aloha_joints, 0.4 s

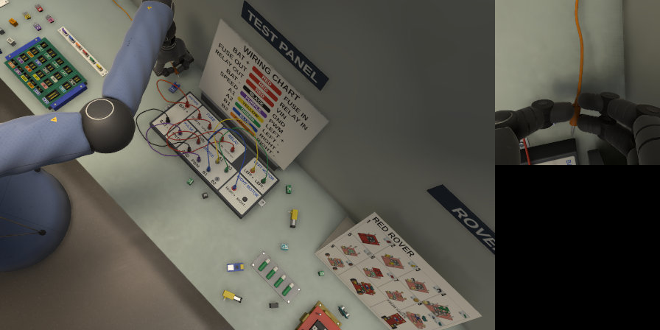R joints 90 18 -105 72 -71 -1 143, 943 -70 57, 12 1 -99, 99 2 12, 3, tips 0 -16 159, 15 9 160, -15 10 160. Torso joints 725. Base. Camera 619 -747 1277, 28 17 -94, 83 -53 15
[1.575, 0.322, -1.841, 1.255, -1.233, -0.010, 2.494, 0.02, 0.000, -0.016, 0.159, 0.015, 0.009, 0.160, -0.015, 0.010, 0.160, 0.725, 0.000, 0.000, 0.000]

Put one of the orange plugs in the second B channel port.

[1.686, 0.448, -1.765, 1.462, -1.325, 0.011, 2.601, 0.00, 0.000, -0.011, 0.156, 0.015, 0.007, 0.159, -0.015, 0.007, 0.159, 0.726, 0.000, 0.000, 0.000]
